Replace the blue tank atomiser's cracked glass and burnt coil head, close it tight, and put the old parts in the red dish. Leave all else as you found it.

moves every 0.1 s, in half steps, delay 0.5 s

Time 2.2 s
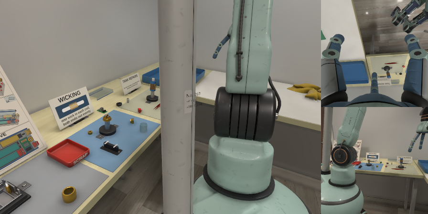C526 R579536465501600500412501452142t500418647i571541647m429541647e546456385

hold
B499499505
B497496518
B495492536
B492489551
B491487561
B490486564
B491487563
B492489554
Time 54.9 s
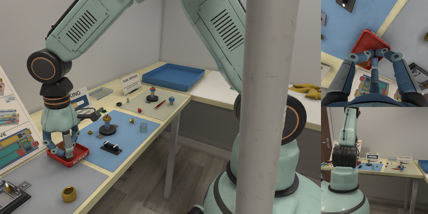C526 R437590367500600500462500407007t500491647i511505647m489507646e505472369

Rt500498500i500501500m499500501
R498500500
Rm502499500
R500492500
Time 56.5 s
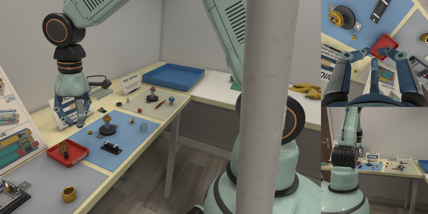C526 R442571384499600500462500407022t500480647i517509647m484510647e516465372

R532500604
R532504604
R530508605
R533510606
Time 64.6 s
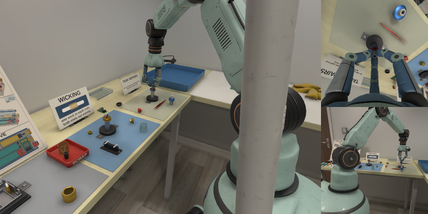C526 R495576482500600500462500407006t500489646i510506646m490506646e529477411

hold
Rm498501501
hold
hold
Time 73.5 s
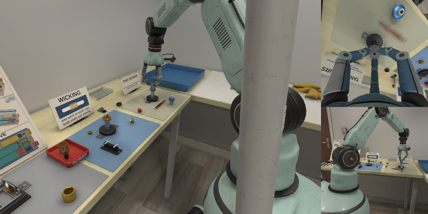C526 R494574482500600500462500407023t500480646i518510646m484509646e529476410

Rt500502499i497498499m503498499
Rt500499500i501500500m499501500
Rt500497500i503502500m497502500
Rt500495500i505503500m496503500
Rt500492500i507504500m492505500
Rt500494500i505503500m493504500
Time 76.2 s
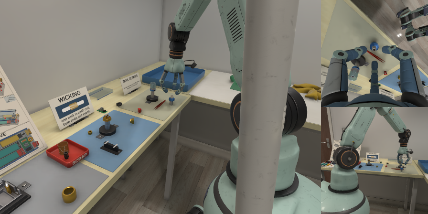C526 R518577470500600500473500404042t500471646i525514647m475515646e539466401

R500532500
R500520500
R500510500
hold
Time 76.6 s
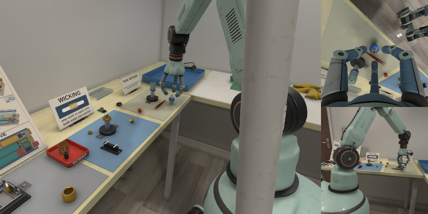C526 R518581470500600500473500404042t500471646i525514647m475515646e538467402

hold
hold
Rt500504501i495497500m503498501
hold
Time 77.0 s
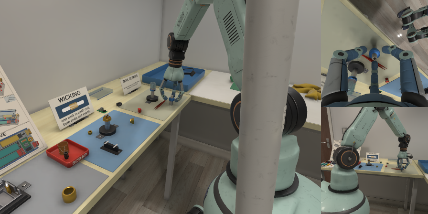C526 R518587470500600500473500404042t500471646i525514647m475515646e537469405

Rt500504500i495497499m504498500
Rt500506500i495497500m505497500
Rt500506500i495497500m505497500
hold
Rt500505500i495497500m505497500
Rt500500499i499499499m503498499
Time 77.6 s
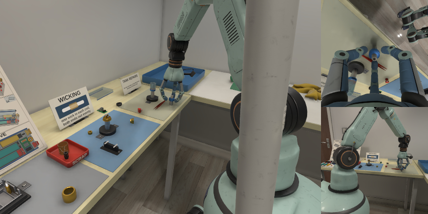C526 R518587470500600500473500404035t500474647i521512647m477514647e537469405

Rt500506497i492495496m508495496
Rt500512494i485491491m514491492
Rt500515494i482490490m516491491
Rt500512495i486492492m513493493
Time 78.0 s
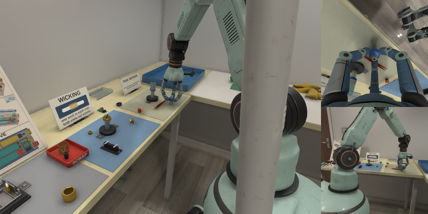C526 R518587470500600500473500404026t500479647i517510647m481511647e537469405

R500490500500498500500
R500472500500496500500i486492493m512492494
R494450503500488500500
R485430508500478500500
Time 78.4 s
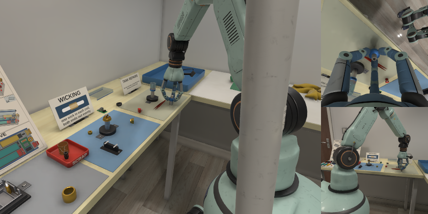C526 R518587470500600500473500404022t500480646i516509646m483510646e537469405

R470422515500470500500
R453424523498466502500
R440440530498466500500t500512494i484491491m514491492
R429456535500466500500t500514494i482490490m516490491
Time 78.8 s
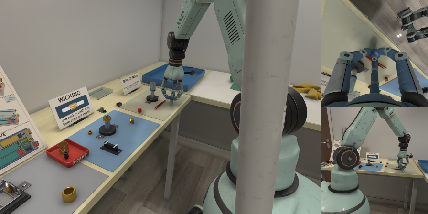C526 R518584470500600500475500403022t500481646i516509646m484510646e537468404

R429476535500468500500t500515493i481489489m518489490
R440496530500474502500
R459510521500482502500
R479520509t500512495i484490491m515490492
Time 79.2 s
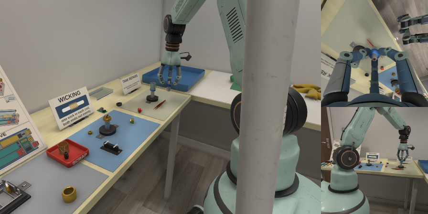C526 R512568473500600500495500400022t500481646i516509646m483510646e538466400

R496518503t500510496i486492493m512492494
hold
hold
R500500500t500511495
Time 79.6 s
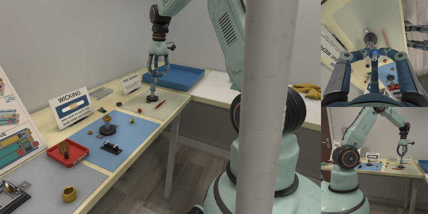C526 R497562481500600500518500402021t500481646i516509646m483510646e532472406

hold
hold
R502502502
R502506502
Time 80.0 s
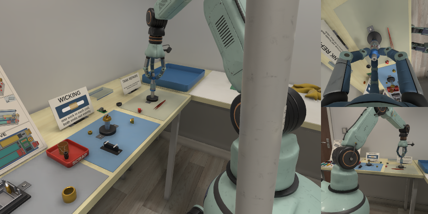C526 R495565482500600500522500402022t500481647i516509646m483510646e530474408

R502508500
R500510500
R500510500
R500510500
R500510500
R498512498
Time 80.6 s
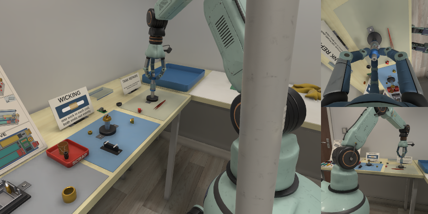C526 R495566482500600500522500402022t500481646i516509646m483510646e530474408

R498512498
R500510500
R500506500m513492493
R500500500t500513494i484490491m516491491
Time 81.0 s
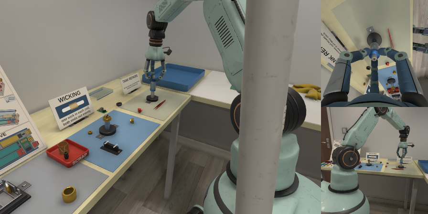C526 R495568482500600500522500402022t500481646i516509646m483510646e530475409

hold
R500500500
hold
hold
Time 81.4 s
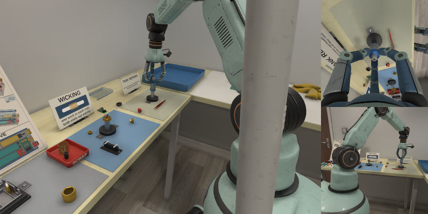C526 R495570482500600500522500402022t500481646i516509646m483510646e530475409

hold
R500500500500546500500t500510495i487492493m513492493
R500500500500592498500
R500500500500608498500t500511495i485492492
R500500500500608500500t500513494i483491491m515490491
R500500500500610500500t500514493i481490489m517489490
R500500502498610498500t500515493i481489489m518489490
R500500502498610498500
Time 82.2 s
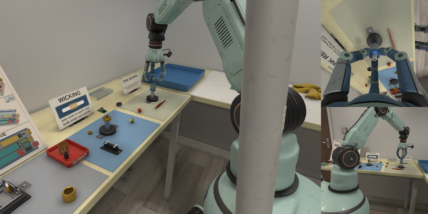C526 R495570482500600500508500400021t500481646i516509646m484510646e530475409

R500500500500610500500
R500500500500610500500
R500500500500612500500
R500500500500612498500i480490489m517488490
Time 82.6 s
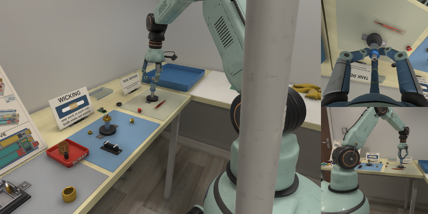C526 R495570482500600500432500426021t500481646i516509646m484510646e530475409

R500500500498610498500
R500500502498610500500
R502500502500610500500
R502500500500608498500
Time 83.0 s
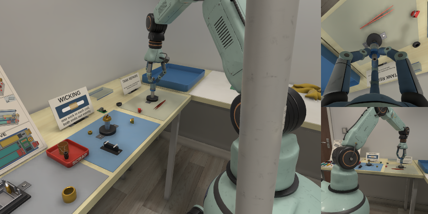C526 R495570482500600500400500500021t500482646i516508646m484511646e530475409

R500500500500610498500
R500500500500612500500
R502500500500612500500
R502502500500610498500
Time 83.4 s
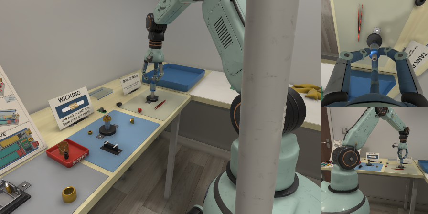C526 R495570482500600500434500575021t500481646i516509646m484510646e530475409

R500502500498610498500m516488490
R500500500498610500500
R502500500500610500500
R502502500500612498500
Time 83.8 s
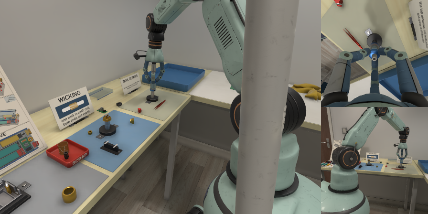C526 R495570482500600500521500598021t500481646i516509646m484510646e530475409

R500502500500612498500
R500500500500610498500
R500500500500608500500
R500502500500610500500
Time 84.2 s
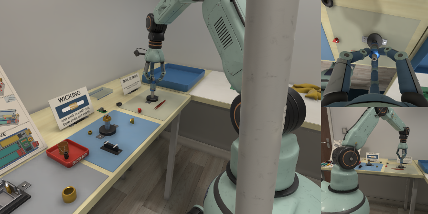C526 R495570482500600500581501559021t500481646i516509646m484510646e530475409

R500502500498604500500
R500500500498562500500
R500500500500522498500
Rt501513495i483492491m514490492
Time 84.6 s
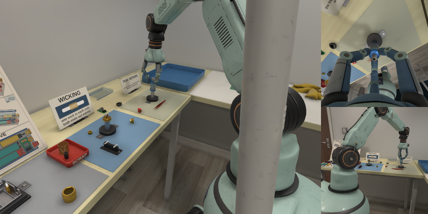C526 R495570482500600500595500470021t500481646i516509646m484510646e530475409

Rt501510496i486493493m512492494
Rt500508497i489495495m509494496
R500502500500498500500t500503499i496498499m503498499
R500502500500496500500t500499500i501500500m499500500
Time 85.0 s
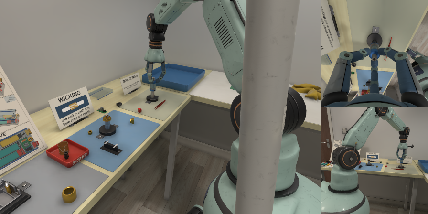C526 R495570482499600500563500422021t500481646i516509646m483509646e530475409

R500502500500492500500t500497500i503501500m498501500
R500502500500482500500t500495499i504502499m496502499
R500502500500444502500t500494499i506503499m495503499
R500500500500404502500t500496500i505503500m496503500
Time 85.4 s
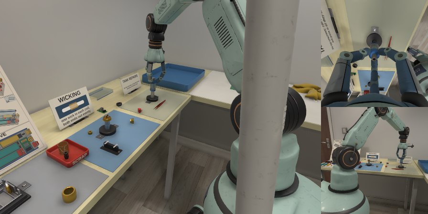C526 R495570482500600500561500421022t500481647i516509646m483510647e530475409

R500498500500386500500m498502500
R500500500500384500500
R500500500500382502500
R500500500500382502500
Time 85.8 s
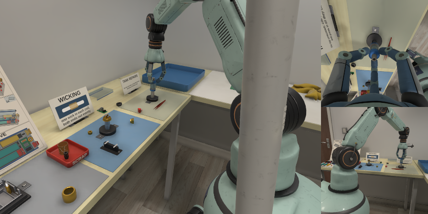C526 R495571482500600500567500426027t500478647i518510647m481511647e530475409

R500500500500382502500
R500500500500382502500
R500500500502384500500
R500500500502384500500
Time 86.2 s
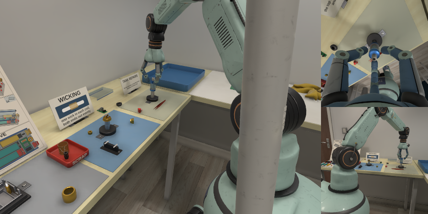C526 R495571482500600500600500495036t500474646i523513646m477513646e530475409

R500498500500382502500
R500498500500382502500
R500500500500382500500
R500500500500382500500
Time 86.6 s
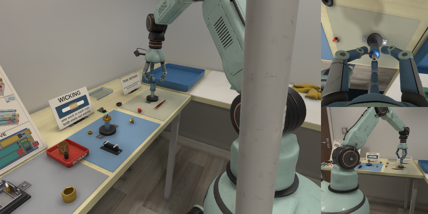C526 R495571482500600500566500576036t500474646i523513646m477513646e530475409

R500500500500382500500
R500500500500382502500
R500500500500380502500
R500500500502384500500
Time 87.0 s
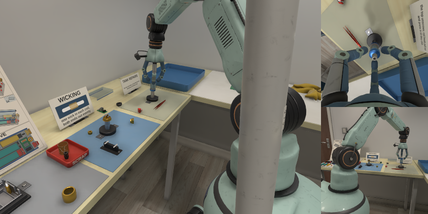C526 R495570482499600500483500599036t500474646i523513646m477513646e530475409

R500500500502382500500
R500500500500382500500
R500500500500382502500
R500500500500382502500
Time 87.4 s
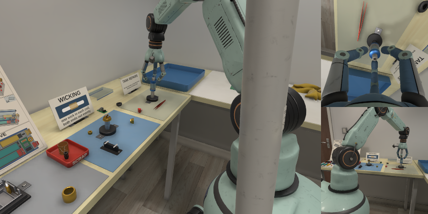C526 R495570482500600500413500549036t500474646i523513646m477513646e530475409

R500500500500382500500
R500500500502382500500
R500500500502380502500
R500498500500392502500
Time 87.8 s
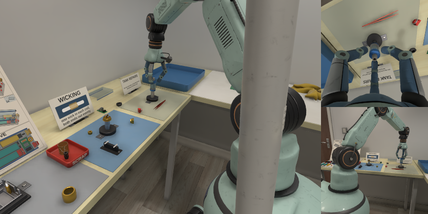C526 R495570482500600500407500463036t500474646i523513646m477513646e530475409

R500500500500434500500
R500500500500476500500
R500500500
hold
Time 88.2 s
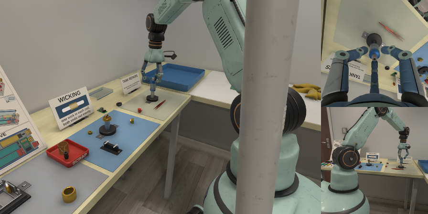C526 R495570482500600500470500404036t500474646i523513646m477513646e530475409

Rt500505500i496498500m503498500
hold
Rt500505500i496498500
Rt500505500i496497500m503498500
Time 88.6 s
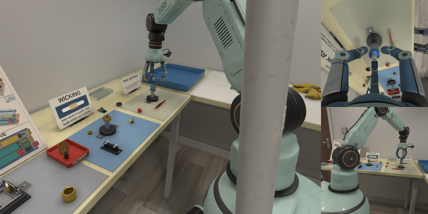C526 R495570482500600500523500403036t500474646i523513646m477513646e530475409

Rt500505500i496497500m503498500
Rt500499500i496497500m503498500
Rt500501499i499500499m500499500
Rt500507497i492496496m507496497
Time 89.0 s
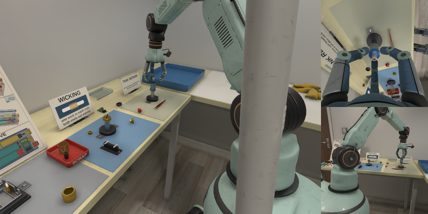C526 R495570482500600500523500403030t500478646i520512647m480512646e530475409

Rt500514494i486492492m514492493
Rt500517492i482489489m518490489
R500500500500508500500m518490490
R500500500500546500500t500515493i483489490
R500500500500588500500t500510496i488493494m511493495
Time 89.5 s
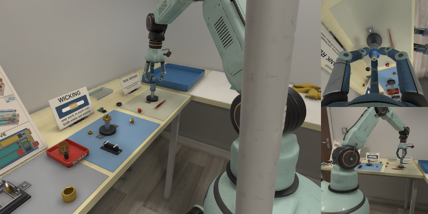C526 R495570482500600500523500403025t500479647i517510647m481511647e530475409

R500500500500606498500t500511495i487493493m511492494
R500500500498610498500t500512495i485492492m513490493
R500500500498612500500t500514494i483491491m515489492
R500500500500612500500t500515493i482490490m516489491
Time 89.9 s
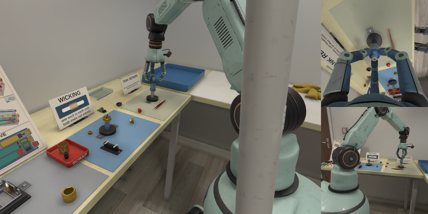C526 R495570482500600500515500401021t500482646i516509646m483510645e530475409

R500500500500610498500
R500500500500612498500
R500500500500610500500
R500500500498610500500
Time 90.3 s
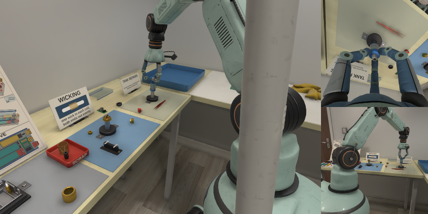C526 R495570482500600500440500420022t500482646i517509646m483511646e530475409

R500500502498612500500
R500500502500610498500
R500500500500612498500
R500500500500610500500
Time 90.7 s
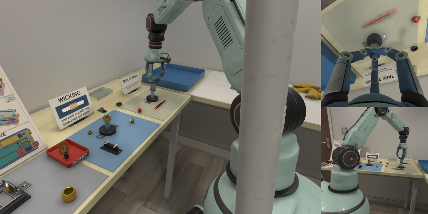C526 R495571482500600500401500490021t500482646i517509646m484511646e530475409

R500500502500612500500i481491490m514488491
R500500502500612500500
R500500502500612500500
R502500502500610500500
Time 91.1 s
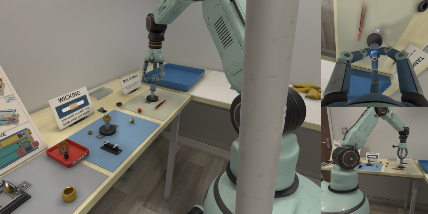C526 R495571482500600500426500567021t500482646i517509646m484511645e530475409

R502500500498612500500
R502500500498612498500
R502500500500612498500
R502500500500610498500
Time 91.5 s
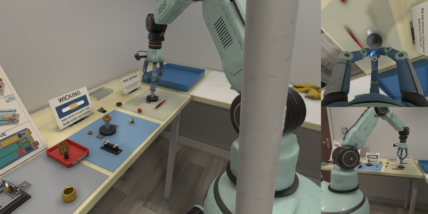C526 R495571482500600500500500600021t500482646i516509646m484510645e530475409

R502500500500610500500
R502500500500612500500
R502500500500610498500
R502500500498610498500
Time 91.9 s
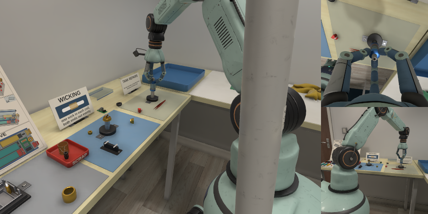C526 R495571482500600500575500566021t500482646i516509646m484510645e530475409

R500500500498610500500
R500500500500604500500
R500500498500564498500
R500500498500524498500
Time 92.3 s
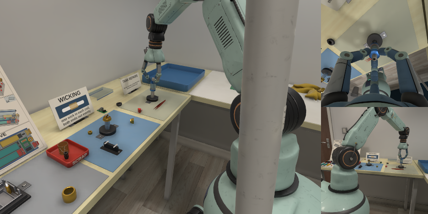C526 R495571482500600500599500489021t500481646i516509646m483509645e530475409

Rt500512494i486492492m513491492
Rt500513494i485491492m514490492
Rt500510495i488493494m511493494
R500500500500498500500t500504498i496498498m504497498
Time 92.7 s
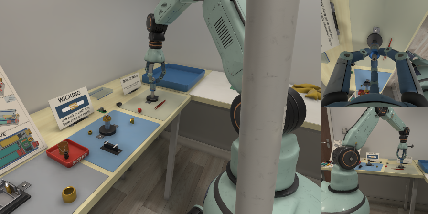C526 R495571482500600500562500422021t500482646i516509646m483509646e530475409

R500500500500496500500t500499500i501501500m499501500
R500500500500492500500t500497500i502502500m497502500
R500500500500482500500t500496500i504503500m496502500
R500500500500444500500i503502500
R500500500500404502500t500497500m499501500
